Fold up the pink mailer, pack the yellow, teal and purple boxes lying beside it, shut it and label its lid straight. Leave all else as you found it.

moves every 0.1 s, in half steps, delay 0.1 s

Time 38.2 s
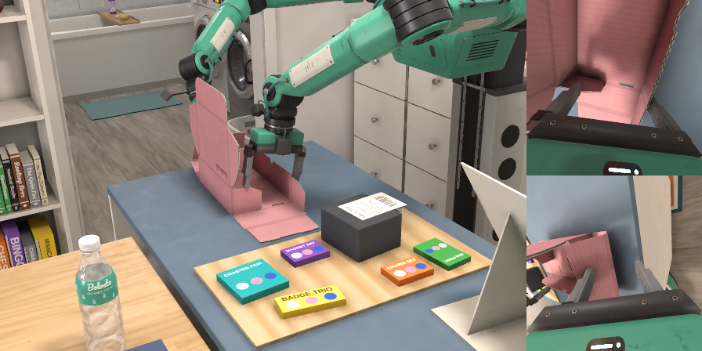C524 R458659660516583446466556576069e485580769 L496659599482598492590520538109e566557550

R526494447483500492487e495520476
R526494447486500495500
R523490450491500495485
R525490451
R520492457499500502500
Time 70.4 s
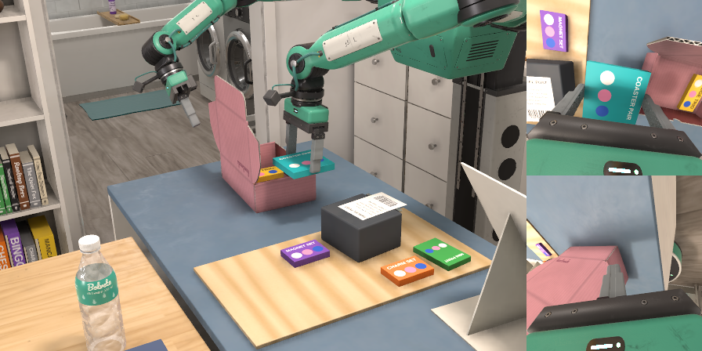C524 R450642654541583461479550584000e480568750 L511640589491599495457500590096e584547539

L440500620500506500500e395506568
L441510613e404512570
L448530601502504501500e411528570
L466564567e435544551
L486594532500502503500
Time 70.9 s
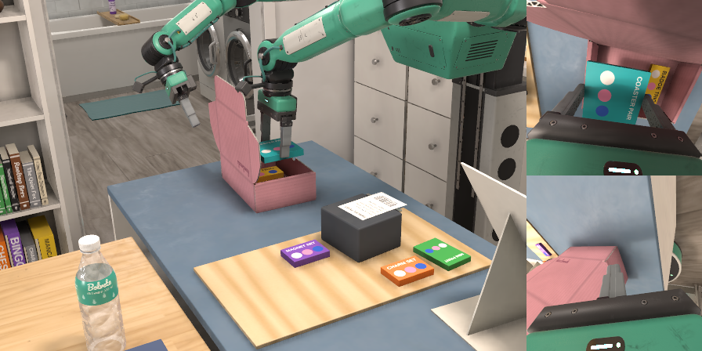C524 R450642655541583461479550584000e480568750 L497650617491600496461501592096e560551557

L498612506
L502608497e478574516
L505578496e485550513
L504540498
L503516500
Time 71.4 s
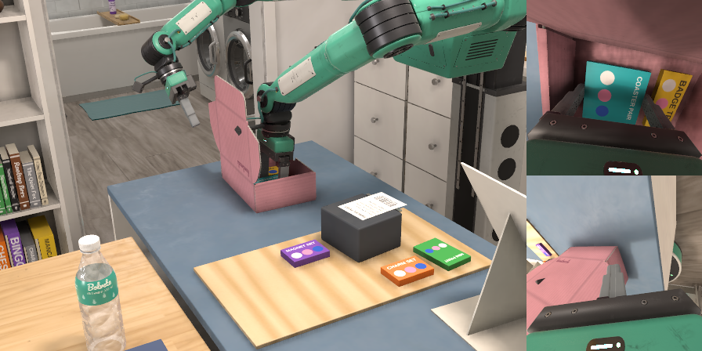C524 R450642655541583461479550584000e480568750 L497670617491599496461500592096e555565560

L504506498
hold
L504506498
hold
hold
L503498500
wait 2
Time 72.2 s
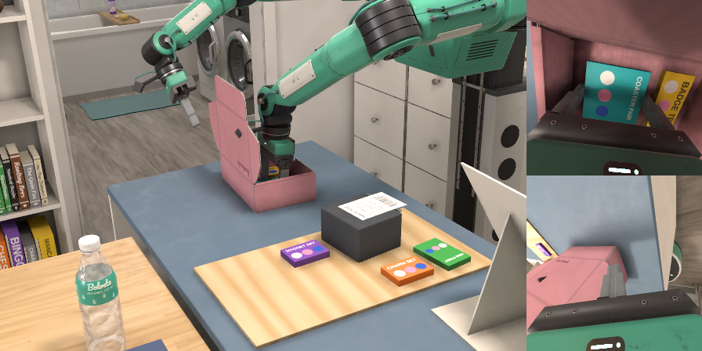C524 R450642655541583461479550584000e480568750 L497670617491599496461500592096e555566560

hold
L503498500500500500515
hold
hold
hold
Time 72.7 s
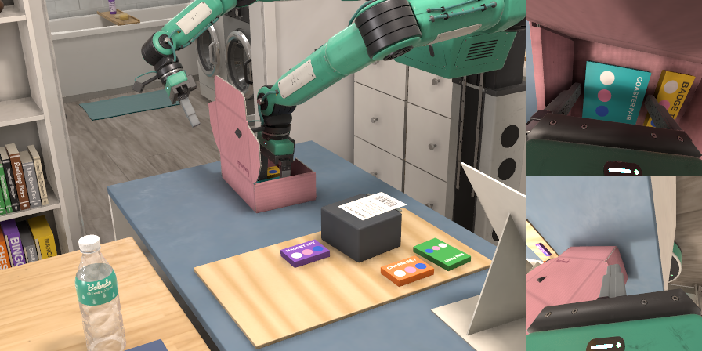C524 R450642655541583461479550584000e480568750 L497670617491599496461500592110e555566560

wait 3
L503462500
L502412497
L505384481e528430476
L510386460501498498490e540432468
L519420423502498497500e557458453
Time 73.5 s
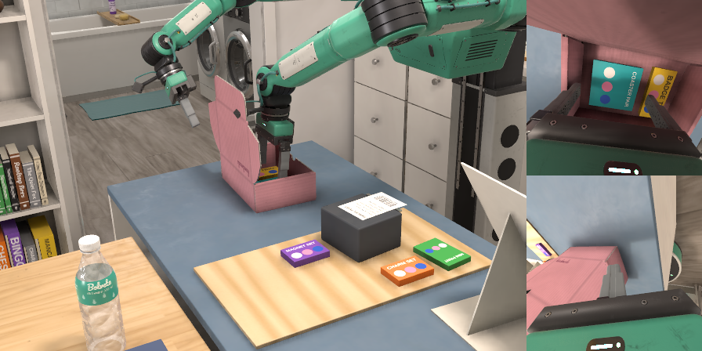C524 R450642655541583461479550584000e480568750 L497652615490599496461500592110e561553555

L524462387504496495487e572484439
L532494363502496494500
L531500358502494494493
L532502360e573510450
L530500362501496496494e566510460
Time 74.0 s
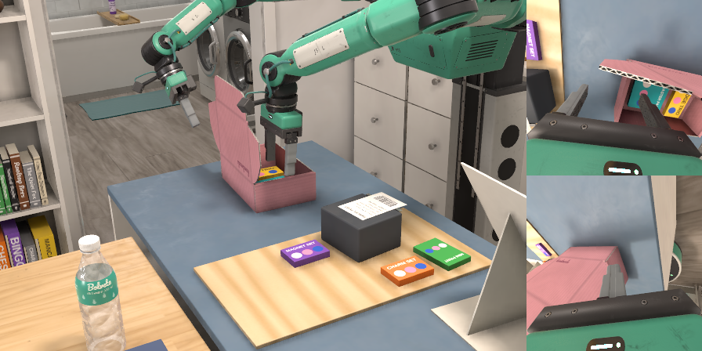C524 R450642654541583461479550584000e480568750 L503645583495600498457500590087e581552539

L530500362502496494500e562516465
L530502362502494494493e555518471
L529502364501494496500e547514478
L530502366501496496500e538514484
L523500404
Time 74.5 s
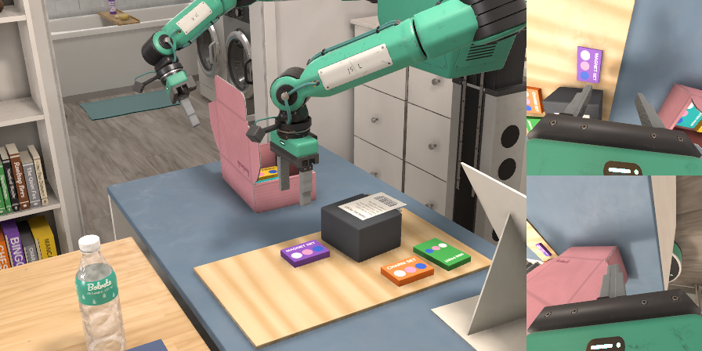C524 R450642654541583461479550584000e480568750 L510646542500600500453500588074e597555531

L510498460
L504496495498498499500
hold
L499498504
L500526503
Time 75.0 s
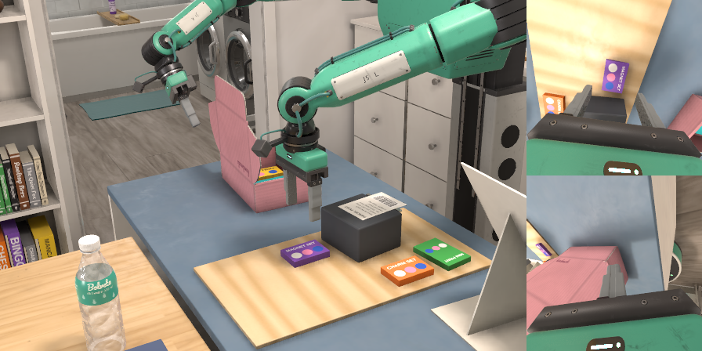C524 R450642654541583461479550584000e480568750 L511646537501600500452500588074e598556531

L502562501
L503582502
L502582501e474542508
L500570503e475536509
L502558501499500502468e478528509
